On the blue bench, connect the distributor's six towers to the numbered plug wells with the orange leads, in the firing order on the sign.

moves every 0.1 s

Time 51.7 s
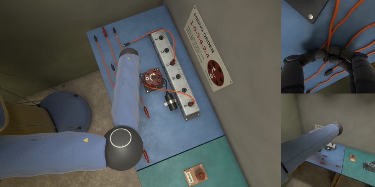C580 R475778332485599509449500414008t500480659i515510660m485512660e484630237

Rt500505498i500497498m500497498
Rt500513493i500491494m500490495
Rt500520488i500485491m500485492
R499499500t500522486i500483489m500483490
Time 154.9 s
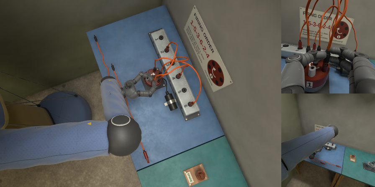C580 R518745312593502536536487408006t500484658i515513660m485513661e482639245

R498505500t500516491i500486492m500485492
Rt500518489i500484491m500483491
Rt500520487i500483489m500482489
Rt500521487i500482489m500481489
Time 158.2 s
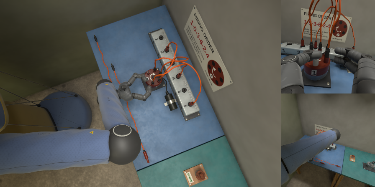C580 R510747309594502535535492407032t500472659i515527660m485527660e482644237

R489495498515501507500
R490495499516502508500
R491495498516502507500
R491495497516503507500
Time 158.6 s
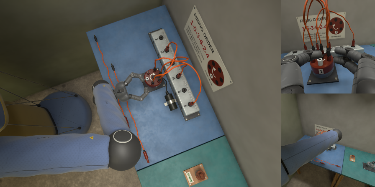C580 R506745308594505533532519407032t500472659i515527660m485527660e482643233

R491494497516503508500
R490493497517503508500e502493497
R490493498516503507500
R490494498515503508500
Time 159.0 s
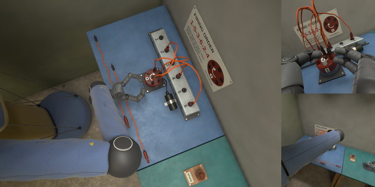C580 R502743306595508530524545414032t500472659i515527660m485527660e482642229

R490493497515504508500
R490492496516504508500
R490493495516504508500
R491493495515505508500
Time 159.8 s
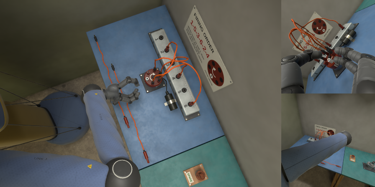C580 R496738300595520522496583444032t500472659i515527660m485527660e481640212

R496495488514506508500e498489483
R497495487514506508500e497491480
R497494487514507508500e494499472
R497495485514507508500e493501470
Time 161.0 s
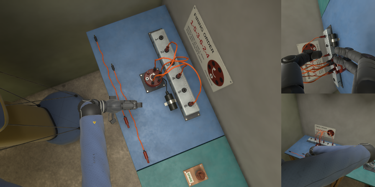C580 R496736277589545509454588514032t500472659i515527660m485527660e468639169

R500497478514509506500
R501496481513510506500
R501499481511510506500
R499498486508506504500
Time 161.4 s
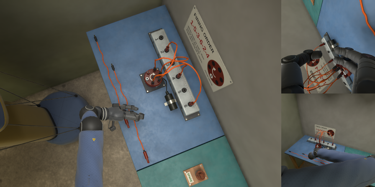C580 R497736266585552505450578538032t500472659i515527660m485527660e458643152

R498496494506504502500
R500495496505504501500
R499497494504504502500e485507481
R500496494504503502500e481512480
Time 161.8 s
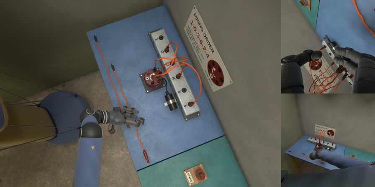C580 R498736262584554504451573547032t500472659i515527660m485527660e452645145

R499498493504503502500e482513482
R499495496503503501500e487511486
R500495497502503501500e487510488
R500496498503502501500e490510490
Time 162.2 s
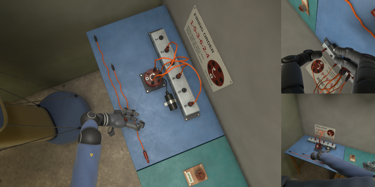C580 R498736259583556503451569553032t500472659i515527660m485527660e444653138

R500496498503502500500e489509490
R500496496502502500500e485510489
R499497495502502501500e486511490
R499496496503503501500e489513493
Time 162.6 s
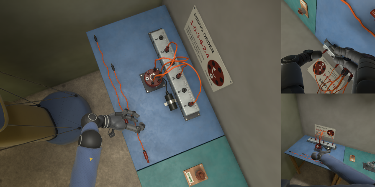C580 R498736257582557503452567557032t500472659i515527660m485527660e439659134

R500497496503503501500e487513493
R500497496503503501500e486514492
R500497495503503501500e486516494
R500497493503504501500e487517495
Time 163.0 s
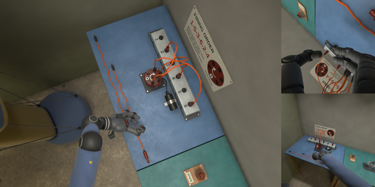C580 R499736254581559502453563562032t500472659i515527660m485527660e432667132

R500498493503504501500e488515496
R499498493504504501500e489512497
R499498493504504501500e491510498
R500498493503504501500e493507500
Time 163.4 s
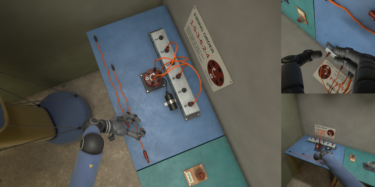C580 R499737250580560501456558569032t500472659i515527660m485527660e428674131

R501499488505507503500e495511501
R502501481509511504500e491512500
R503502477511513505500e490510498
R503503475511514506500e493505496
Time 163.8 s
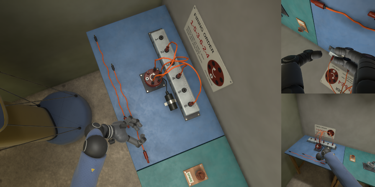C580 R500738243576565498463546581032t500472659i515527660m485527660e424679130

R503503476511514506500e496496496
R502504479510514506500e504482495
R503504480510515506500e511471495
R503503481509515506500e513466495
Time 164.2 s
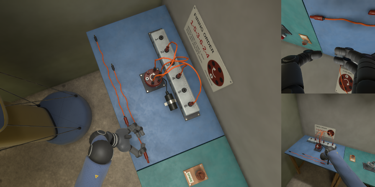C580 R502740232570572494479528593032t500472659i515527660m485527660e426672128

R502505482509515506500e509469493
R502505483509515506500e506474494
R502505484509515507500e505477495
R502504485508515507500e504483495
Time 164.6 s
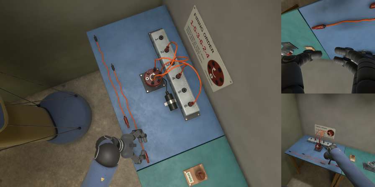C580 R504744224561579490499514599032t500472659i515527660m485527660e429661127

R502505487508515506500e503485497
R501506488508515506500e503485498
R501506488507515506500e502489497
R501506489507515506500e503489499
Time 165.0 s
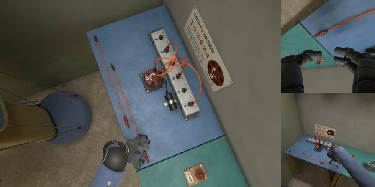C580 R505747218551585487521502598032t500472659i515527660m485527660e431656127

R500503493505511505500e503490499
R499499498502504502500
hold
hold
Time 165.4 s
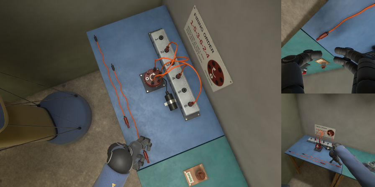C580 R505749215546588486531499595032t500472659i515527660m485527660e432654127

hold
hold
R500502497503507502500
R501506492506514504500e501495500
R501507491507516505500e502492500
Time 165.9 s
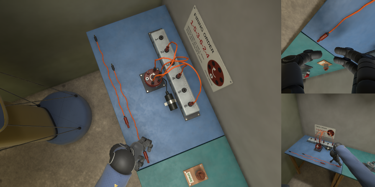C580 R505750214542590486540496591032t500472659i515527660m485527660e433654127

R501507492506516506500e503496501
R500507493506516506500e503497502
R500506493506517505500e503494501
R501506493506517504500e503495502
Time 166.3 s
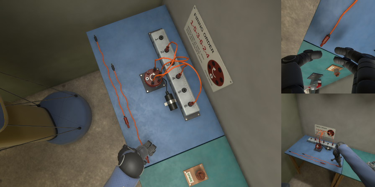C580 R506754210531594485563492578032t500472659i515527660m485527660e434652128

R501506494505517504500e503499502
R500507494505517505500e504498503
R500507495505517504500e503497502
R500506496505517504500e502500502
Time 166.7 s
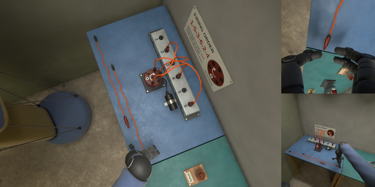C580 R507758207521597486581491558032t500472659i515527660m485527660e436651129

R500507496504516504500e503501503
R500509496503514503500e504498503
R500510496503511502500e503499503
R499506497502507501500e501499501
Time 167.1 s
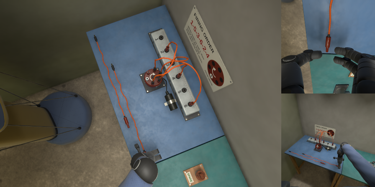C580 R507763205513598488592493538032t500472659i515527660m485527660e438650131

Re499502500
R499497500500500500500
R498498501
R498500502
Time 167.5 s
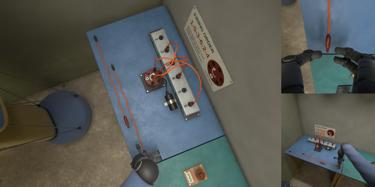C580 R507763205512599488593493536032t500472659i515527660m485527660e437651131

R497507507500500502500
R496514511499499504500e511509513
R495517514499499505500e515507517
R496516514499500504500e513506515
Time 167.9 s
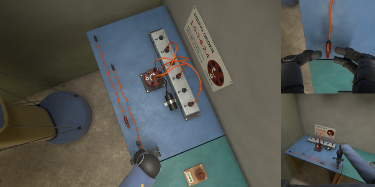C580 R506769209507599488593498537032t500472659i515527660m485527660e442653135

R497514507e509502510
R497512502e504500504
R498509499
R498508499
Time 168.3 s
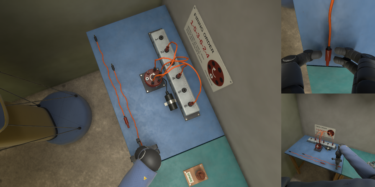C580 R505776210505599487593500537032t500472659i515527660m485527660e444654138

R499505500
R499503501
hold
hold
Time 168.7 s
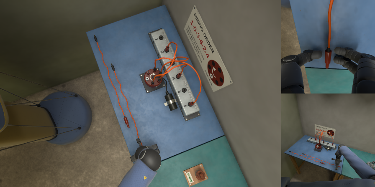C580 R505778211505599487593500537032t500472659i515526659m485527660e444655139

R498499500
Ri500501501
Rt500506500i500497501m500496500
R499501500i500496501m500495500
R499503500i500496501
Rt500503500i500496501m500495500
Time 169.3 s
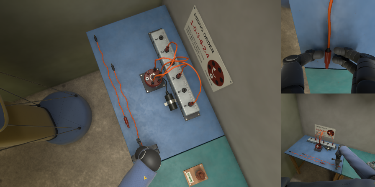C580 R506778211506599487593499536023t500477659i515524659m485523660e444655139

Ri500496501m500495500
Rt500502500
Rt500503500i500497502m500495501
Rt500503500i500497502m500495500
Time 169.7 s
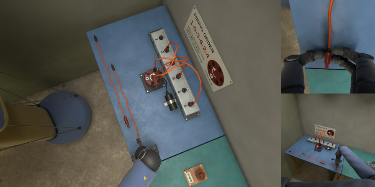C580 R506778210505599487593499536017t500480659i515519658m485518660e444655139

Rt500498500i500497502m500501500
Ri500497502
Rt500507496i500496499m500493496
Rt500516491i500491496m500485493
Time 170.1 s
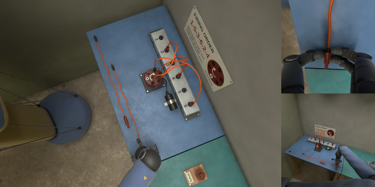C580 R506778211505599487593500536015t500479658i515517658m485517660e444655139

Rt500522487i500487493m500481490
Rt500519489i500487494m500483492
Rt500519489i500486494m500483491
hold
hold
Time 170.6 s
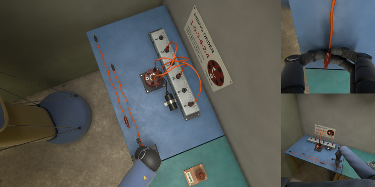C580 R506779210505599487593500537011t500483657i515516658m485515659e444655139

hold
R498499500
R499493500
R499485501500500500500
R500475503502501500500t500516491i500488494m500485492
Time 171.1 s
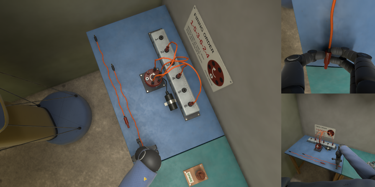C580 R506775211505599488593499536011t500482657i515516658m485515659e444654138

R501469505505503499500t500512493i500490496m500487494
R503464507509506497500
R504460510513508496500t500514492i500490495m500486493
R506460514515509496500t500516491i500488494m500484492
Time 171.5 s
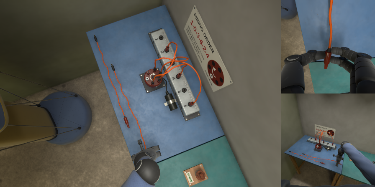C580 R508759215510600502596490526011t500482658i515517659m485515660e439646131

R508460517516510496500t500518490i500486493m500483491
R510462521516510496500t500518489i500485492m500482490
R511464524516509496500
R512468526516509495500
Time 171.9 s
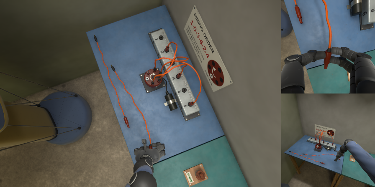C580 R513743224518596522598480509011t500482658i515516658m485515660e433639124

R514471529516510495500
R516476532516510495500
R516482535516510495500
R517487537517510495500
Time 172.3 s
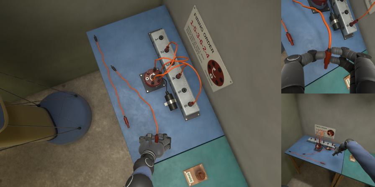C580 R521734239529587540596474488011t500482658i515516658m485515660e430637122

R518491538517510495500e500503500
R518494538516510495500
R518495538516510494500
R517497539517510494500
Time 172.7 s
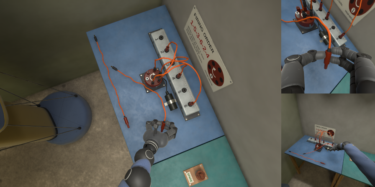C580 R529732256541574553591472468011t500482658i515516658m485515660e432640124

R517496539517510494500
R518495538516510494500
R518495539516510495500
R519496538516510495500
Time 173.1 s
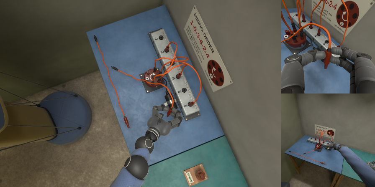C580 R538730273554557562583476449011t500482658i515516658m485515660e436650129

R520499538517511494500e511531520
R521502537517511494500e511536524
R523505536516510494500
R524511533516510494500
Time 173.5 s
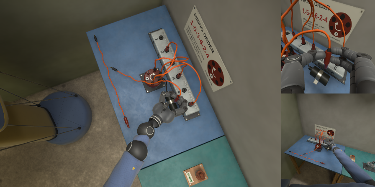C580 R549731289567537564573485433011t500482658i515516658m485515660e441665139

R525516531516511495500
R524520527515511495500
R522523524514510495500e503551542
R519524519511508496500e502542538
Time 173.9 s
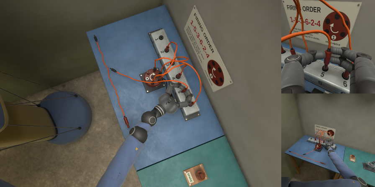C580 R561740301577519560562496422011t500482658i515516658m485515660e443686155

R515521515507506497500e501532532
R510516510
R506511506501501499500
R502506503t500517490i500486492m500483490
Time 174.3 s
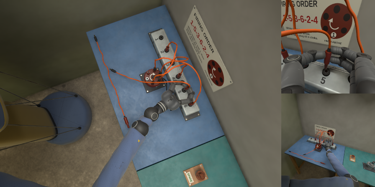C580 R565746304580515558559499419011t500482658i515516658m485515660e443695165

Rt500513493i500489494m500486492
R498498501500501500500t500512494i500490495m500487493
hold
hold
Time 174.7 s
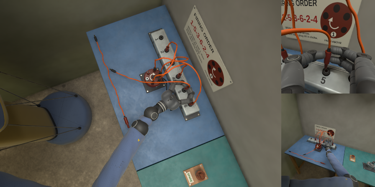C580 R565747304580515558559499419011t500482658i515516658m485515660e443696165

hold
R497502499498500496500
R495505498496500493500
R495505499497500495500t500514492i500489494m500486492
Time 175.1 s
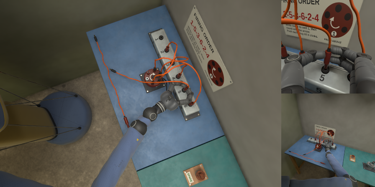C580 R564749304581512557559492419011t500482658i515516658m485515660e443698166

R499502501t500516491i500488493m500484491
R502504502t500513494i500490495m500487493
R503505503
R500504502
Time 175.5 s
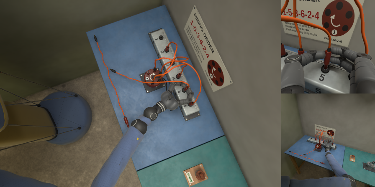C580 R565751305581512557558492419011t500482658i515516659m485515659e442700168

R498504500t500514492i500489494m500486493
Rm500487493
Rt500513493i500490494
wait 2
R499503500
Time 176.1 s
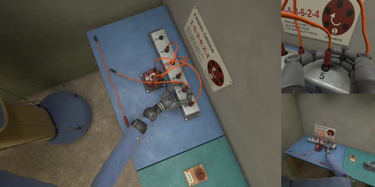C580 R565752304581512557558492419011t500482658i515516658m485515659e442700168

R499506500e502502504
R498508501t500515492i500488494m500486493
R499509501t500517490i500487492m500484491
R499509501t500519488i500485491m500483490
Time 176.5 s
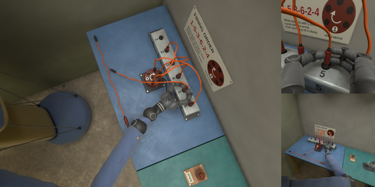C580 R565754304581512557558492419011t500482658i515516658m485515659e442701169

R498512500t500519489
R498515500t500519487i500486493m500483491
R499514500
R498511500
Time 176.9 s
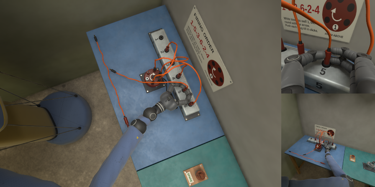C580 R565757304581511557558492419011t500482658i515516658m485515659e442702171

R498510500
R498506500
R498501500
hold
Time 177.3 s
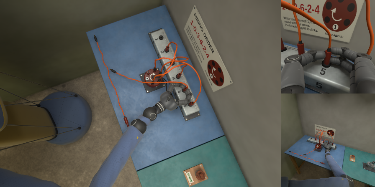C580 R565757304581512557558492419011t500482658i515516658m485515659e442702170

R498501500
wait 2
Rt500510494i500493497m500491496
Rt500500499i500499500m500499500
Rt500499500i500501500m500501500
R499501500t500498500i500502500m500502500
